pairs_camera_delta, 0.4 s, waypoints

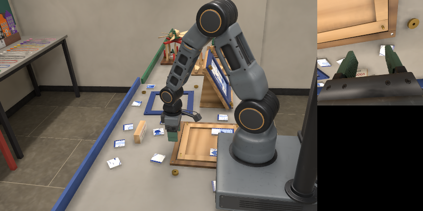R 65 115 1131, 8 86 50, -20 51 -84, 62. Base. Camera 775, -9 -86 -50

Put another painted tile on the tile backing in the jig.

position x=-59 y=-22 z=+55 rotation rx=-2.3 ry=-22.8 rz=-13.2 | base forward=+0 left=+0 turn_left=+0.0
